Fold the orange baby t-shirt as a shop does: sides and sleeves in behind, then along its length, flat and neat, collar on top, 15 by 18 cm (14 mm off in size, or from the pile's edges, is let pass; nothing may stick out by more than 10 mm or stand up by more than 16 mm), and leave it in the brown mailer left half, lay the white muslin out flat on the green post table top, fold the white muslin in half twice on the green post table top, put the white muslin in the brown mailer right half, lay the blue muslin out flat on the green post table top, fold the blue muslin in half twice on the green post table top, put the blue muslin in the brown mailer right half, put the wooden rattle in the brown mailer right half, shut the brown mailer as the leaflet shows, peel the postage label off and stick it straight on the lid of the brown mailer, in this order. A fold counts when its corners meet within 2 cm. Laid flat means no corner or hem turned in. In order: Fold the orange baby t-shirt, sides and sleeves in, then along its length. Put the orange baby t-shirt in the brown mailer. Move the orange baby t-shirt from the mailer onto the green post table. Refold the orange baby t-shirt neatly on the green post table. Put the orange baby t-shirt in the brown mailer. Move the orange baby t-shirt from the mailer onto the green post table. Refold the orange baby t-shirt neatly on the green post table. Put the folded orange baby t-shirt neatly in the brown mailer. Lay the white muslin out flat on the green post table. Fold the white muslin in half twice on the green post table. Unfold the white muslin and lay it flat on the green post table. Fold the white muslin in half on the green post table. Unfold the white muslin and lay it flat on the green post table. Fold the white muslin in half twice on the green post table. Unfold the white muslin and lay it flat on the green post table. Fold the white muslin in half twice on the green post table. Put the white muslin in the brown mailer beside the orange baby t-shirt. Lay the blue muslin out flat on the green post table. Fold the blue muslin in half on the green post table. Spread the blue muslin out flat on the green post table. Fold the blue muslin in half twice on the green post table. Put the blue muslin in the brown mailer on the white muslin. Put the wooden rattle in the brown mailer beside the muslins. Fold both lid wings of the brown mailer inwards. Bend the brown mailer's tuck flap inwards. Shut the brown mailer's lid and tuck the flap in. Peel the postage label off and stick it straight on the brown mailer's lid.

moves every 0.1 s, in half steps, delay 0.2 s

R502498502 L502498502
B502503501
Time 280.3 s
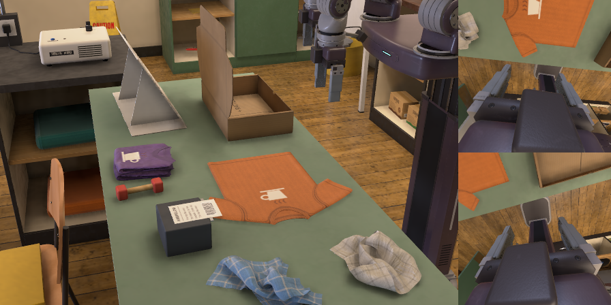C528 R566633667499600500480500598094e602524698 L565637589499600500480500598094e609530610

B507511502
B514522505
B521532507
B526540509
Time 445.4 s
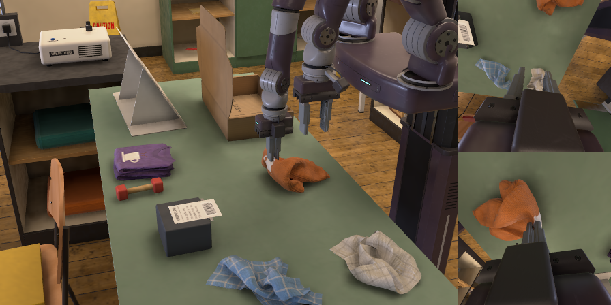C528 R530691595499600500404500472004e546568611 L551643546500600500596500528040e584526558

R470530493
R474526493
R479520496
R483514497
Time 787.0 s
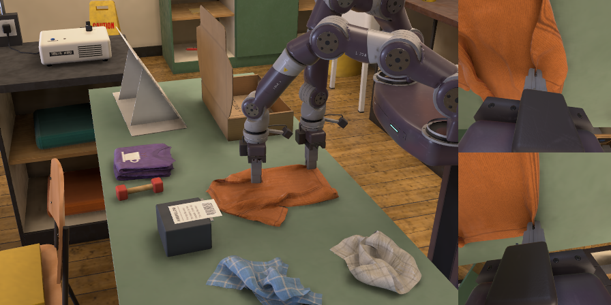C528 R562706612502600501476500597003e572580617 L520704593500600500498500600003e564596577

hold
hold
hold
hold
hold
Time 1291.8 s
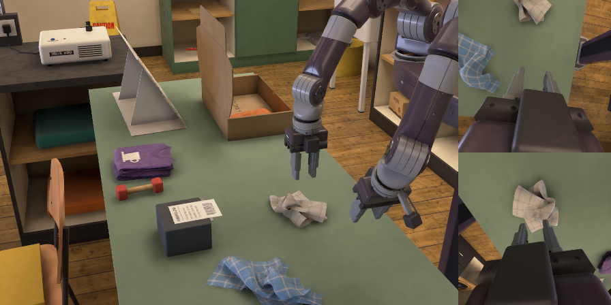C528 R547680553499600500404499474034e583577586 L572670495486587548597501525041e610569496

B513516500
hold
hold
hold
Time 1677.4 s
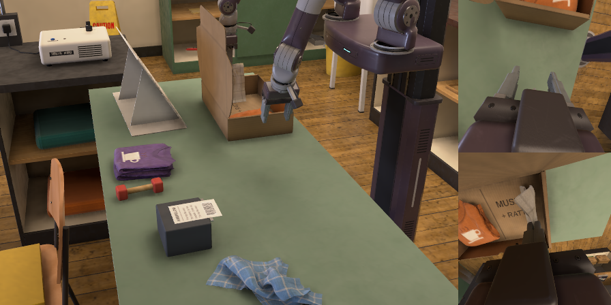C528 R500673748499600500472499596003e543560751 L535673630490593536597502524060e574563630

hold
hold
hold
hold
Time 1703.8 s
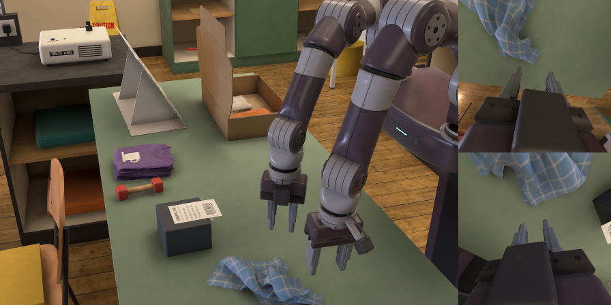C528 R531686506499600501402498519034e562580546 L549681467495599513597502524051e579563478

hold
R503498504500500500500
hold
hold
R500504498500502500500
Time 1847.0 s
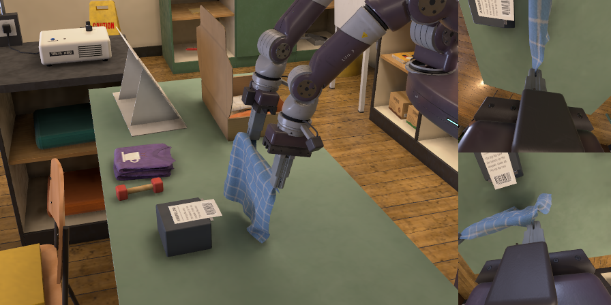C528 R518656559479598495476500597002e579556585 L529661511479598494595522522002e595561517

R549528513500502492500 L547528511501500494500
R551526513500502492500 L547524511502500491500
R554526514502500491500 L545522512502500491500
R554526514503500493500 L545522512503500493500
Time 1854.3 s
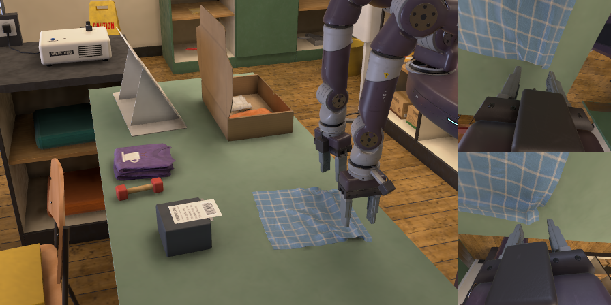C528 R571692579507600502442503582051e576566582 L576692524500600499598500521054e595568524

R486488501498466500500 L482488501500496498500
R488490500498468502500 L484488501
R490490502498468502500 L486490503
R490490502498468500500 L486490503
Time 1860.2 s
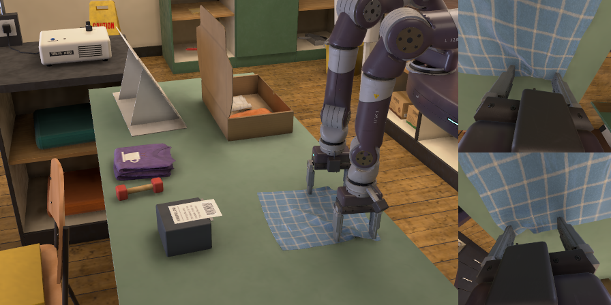C528 R569706579499600503400499495090e581580583 L576706526499600499599501513079e591581526

R502478500502500502495 L502476500500500502497
R498466498500500500500 L500466500
R494460499498498500491 L494460501500500500493
R484458499498496500500 L476460501500498500500
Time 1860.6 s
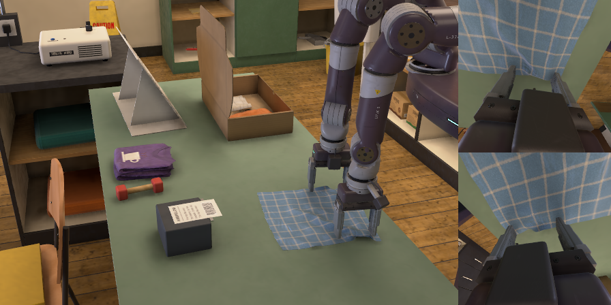C528 R569702579498600504400499495085e581576583 L576701526498600499599502513076e593576526

R469458498498496498491 L457460500500498500494
R461464499497494496500 L449464499
R457470498498494498493 L447470500500498498496
R458476494498496498500 L453476501
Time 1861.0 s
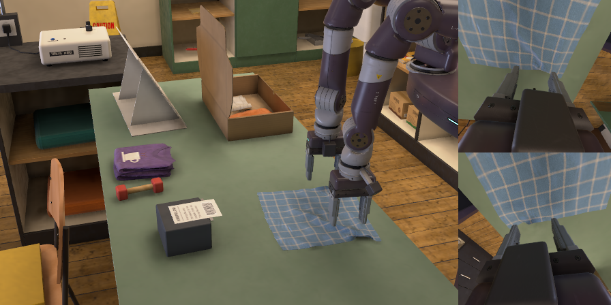C528 R562693578499600502400499491067e575567583 L568693526498600499599502514063e593570525

R460480493498496498497 L466480502500502500500
R466484494 L474484501
R474490493 L482490499
R485494495 L490494500
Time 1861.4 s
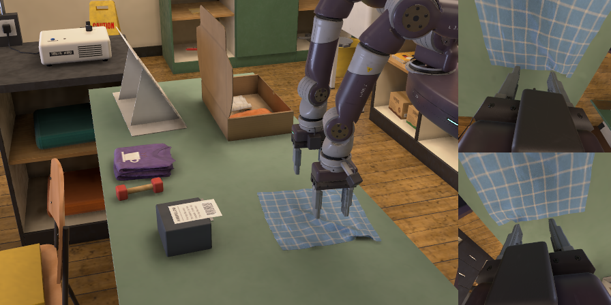C528 R553688577500600500401500489057e574565586 L559688526499600499599501514059e593570525

L498498500500502500497
R502498502500498502500 L502498500500502500497
hold
hold
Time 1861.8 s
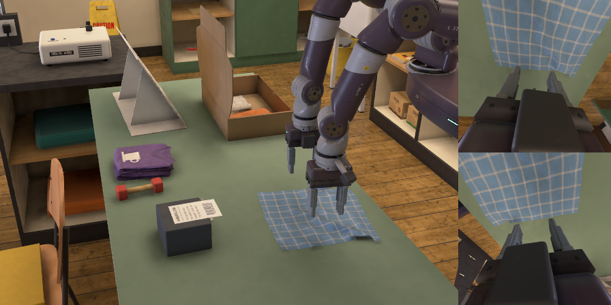C528 R551688577500600500401500488057e574565586 L558688526499600499599501513056e592570525

hold
R508504500500502500496 L510502500500500500497
R514506499500502498488 L523506502500500500489
R522508500 L533510502
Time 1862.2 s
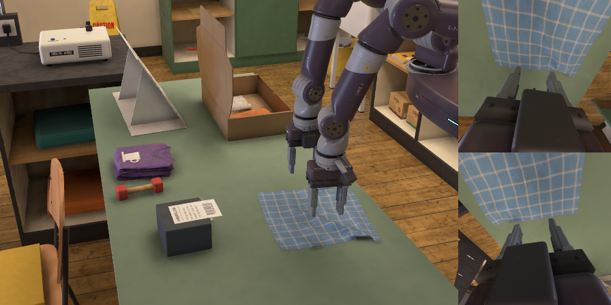C528 R552688577499600500401499489053e574565586 L559688526499600499599501513053e592570525

R529512501502502498490 L541512500500500498490
R531514502 L547514501
R533514504500502498490 L549516501502502498490
R533516502500504498500 L549518501
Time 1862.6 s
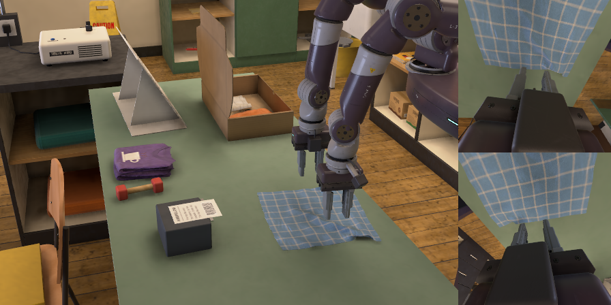C528 R557691577501600501401501490035e574567584 L567691527500600499599500513035e593570526

R533522502502504498491 L545522502502502498493
R531528504 L541528502
R528534507500502500496 L537532501500500498496
R520538506 L527534501
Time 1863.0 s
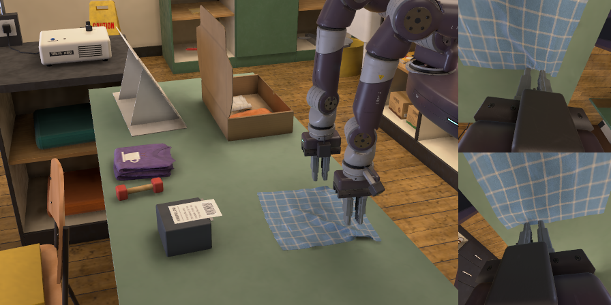C528 R564696577503600501400503492016e573570582 L576696527501600500599499511018e593572526

R509536506500502500500 L514534497
R505530507500502500500 L507530495
R501522506 L505522495
R501510504 L504510497
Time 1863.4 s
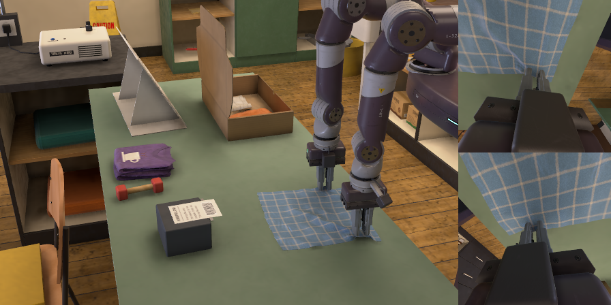C528 R566705579503600501400503493012e571578581 L580704526502600500599498511014e591579526

R502502502
L502500500
hold
hold
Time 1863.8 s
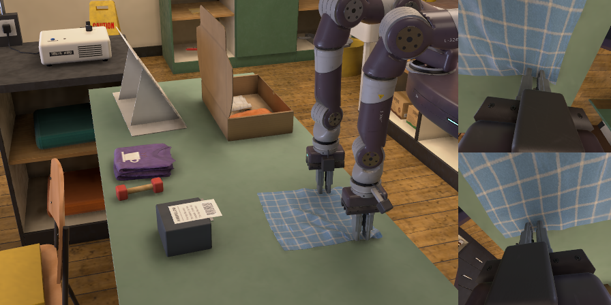C528 R566706579503600501400503494012e570579581 L580705526502600500599498511014e591580526

hold
R502500500 L502500502
hold
R502502500 L504500501
R502504500500500500504 L504500499500500500505
L502502500
R500504502500500500504 L502502498500500500505
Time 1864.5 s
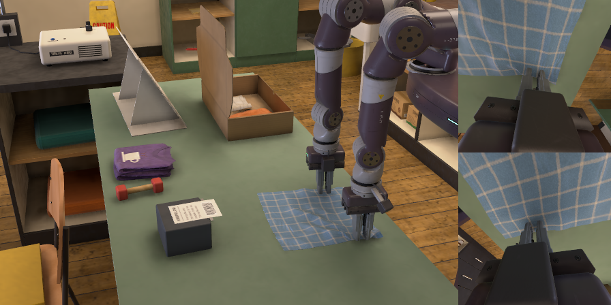C528 R566706579503600501400503494016e570580581 L581705526502600500599498511019e591580526

hold
R501502504500500500504 L502502498500500500505
L502502498
R501504504502500498503 L502504498500500500503
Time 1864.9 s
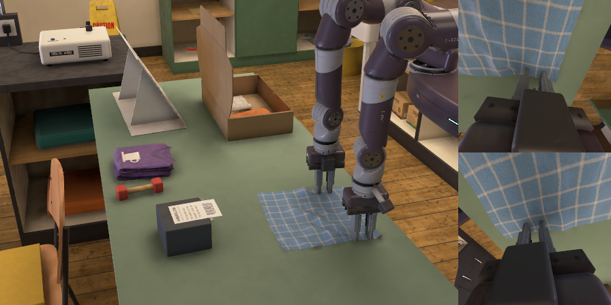C528 R566706580502600501400502494023e570580581 L581706526502600500599498511028e591580525

L502502498
hold
R502504502500500500500
hold
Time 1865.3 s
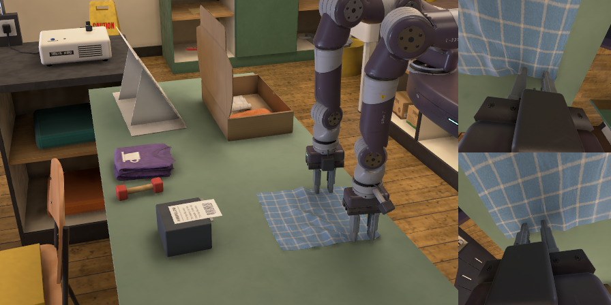C528 R566706580503600501400503493026e570580582 L581706525501600500599499511031e591580525

hold
R502492502 L502490500
R503480504502500498503 L500478498500500498503
R500468502500500500500 L498468498
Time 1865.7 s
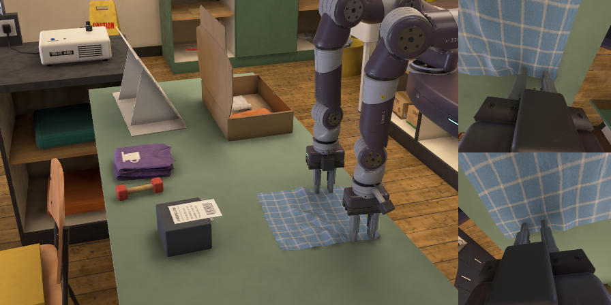C528 R566706580502600501400502493026e570579582 L581705525502600500599498511031e591579525

R500460500500498502510 L496464501500498502509
R493458497500496502500 L482462501
R484460493500496502508 L465462500498498502506
R473464489498496502500 L451464501498498502500
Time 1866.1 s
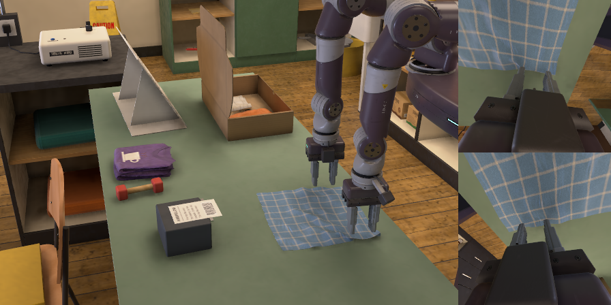C528 R565698580502600501400502492038e572571583 L578697525501600500599499512040e594573525

R467468488498494502507 L445468502498498502507
R467472488500496502500 L449474501498498502500
R470478489500496502504 L459478500500498502503
R474482493 L469484498500498502500
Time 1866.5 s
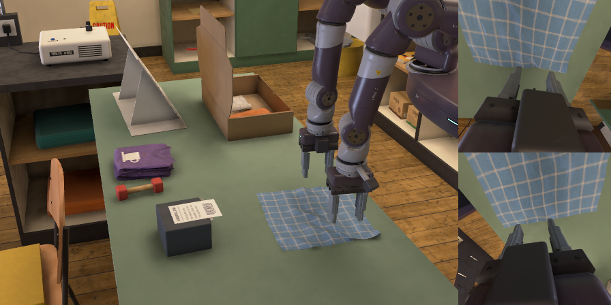C528 R558691577500600500401500488053e574566584 L567690526499600499599501513053e594569525

R479488496500498500500 L477488498
R489494498 L487492498
hold
R502498500
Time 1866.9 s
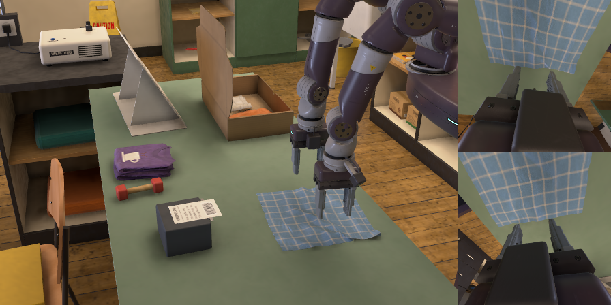C528 R553688576500600500401500487057e574565585 L561688525499600499599501514056e594568524

R502498500
L504500501500498500497
L506500501500492500497
L510500500500486500497
L514502501500480498500
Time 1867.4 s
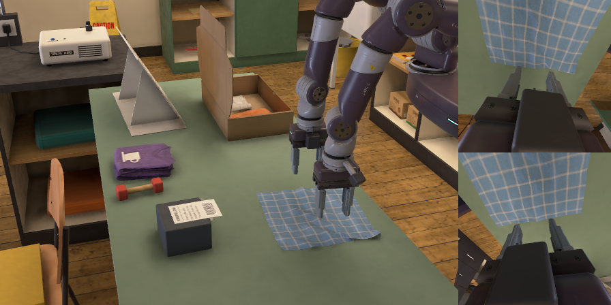C528 R553688576500600500401500487057e574565585 L562688525499600499599502517053e594568525

L517502503500476498494
L519502503500472498500
L521502504500468498494
L523502504500468498500
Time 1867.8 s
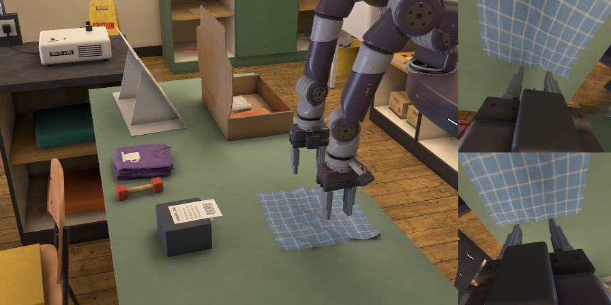C528 R553688576500600500401500487057e574565585 L565689525500600499594500535044e594568525

L523502502500468500494
L523502502500468498500
L523502504500468498494
L521502504500468498500
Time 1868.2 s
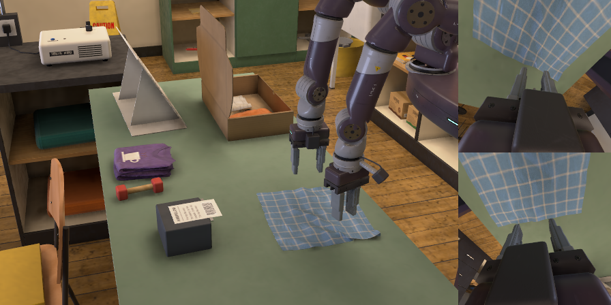C528 R553688576500600500401500487057e574565585 L570689526502600499582499557032e595568525

L521504502500466498495
L523504502502466498500
L521504502502468498497
L521504502500468498500
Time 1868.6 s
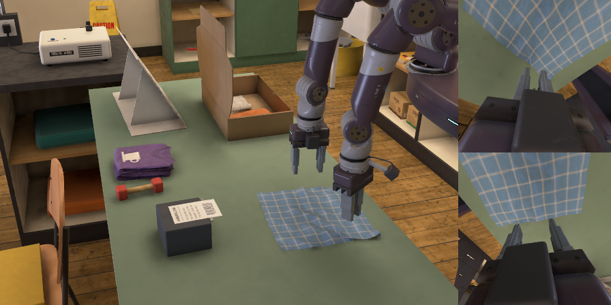C528 R553688576500600500401500487057e574565585 L574691527503600500564498577021e595568526

L521504504498468498497
L523504504498468498500
L523504502498468498500
L521504502496468499500
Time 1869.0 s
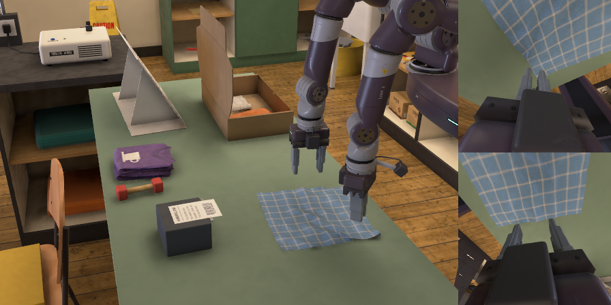C528 R553688576500600500401500487057e574565585 L579692527505600500543498590015e596568526

L521506502496468499496
L521506502498468498500
L521508502498468498500
L519510503498466498500
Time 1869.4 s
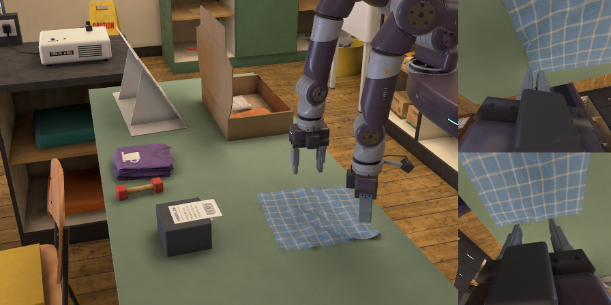C528 R553688576500600500401500487057e574565585 L583693528506600499519500598011e596569527

L514510501498466498497
L510512500498468500500
L508516500498470500500
L506526501498482498500
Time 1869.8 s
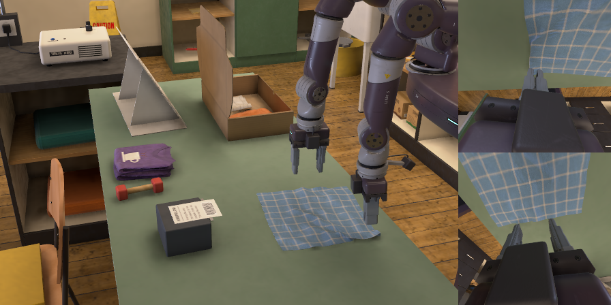C528 R553688576500600500401500487057e574565585 L586696528507600499493502600006e595571528

L502536500
L502536500
L502528500500500502500
L502516500
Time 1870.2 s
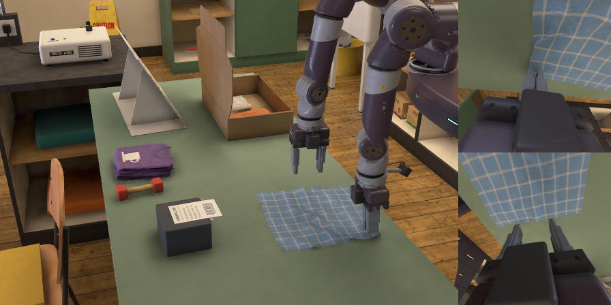C528 R553688576500600500401500487057e574565585 L586704528508600499485503599006e593578528

L502504500500500502497
hold
L502500500500500500508
hold
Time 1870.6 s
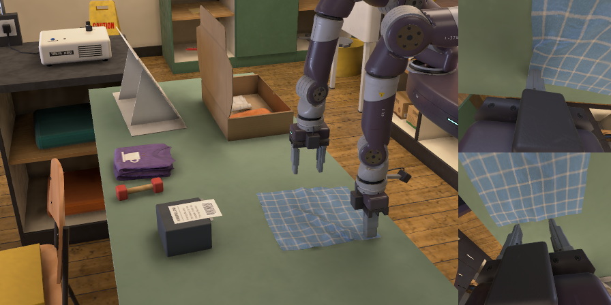C528 R553688576500600500401500487057e574565585 L586705528507600499485502599000e592580528

hold
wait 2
L504498501
hold
hold
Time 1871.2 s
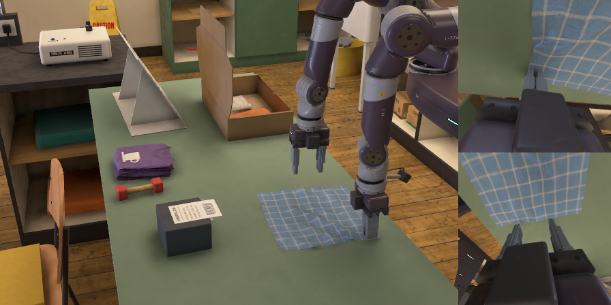C528 R553688576500600500401500487057e574565585 L586705528507600499485502599006e592580528

L502500500
L502502500
L504502499500500500506
L504502497
L503502493500500500505
L505502493
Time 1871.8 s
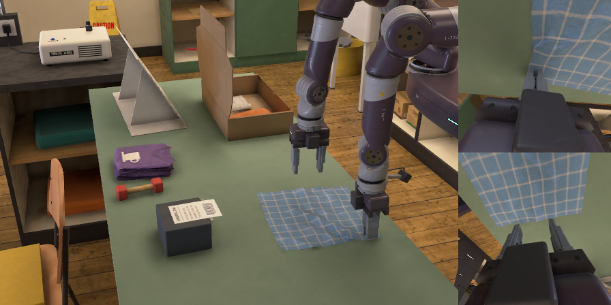C528 R553688576500600500401500487057e574565585 L586706528507600499485502599012e592580528

L505502493500500498505
L503502493
L503502493500500500505
hold
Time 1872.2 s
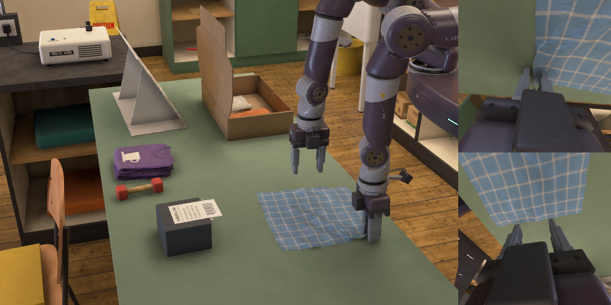C528 R553688576500600500401500487057e574565585 L587706527507600499485502599022e592580527

L503502495500500500505
L505502493
L505502493500500498504
L503502495
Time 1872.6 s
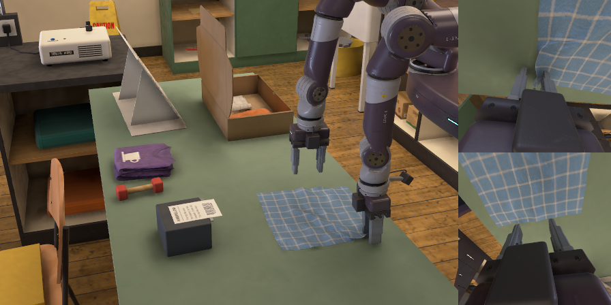C528 R553688576500600500401500487057e574565585 L587706526507600499485502599032e592580525

L504502497
hold
hold
L502502500
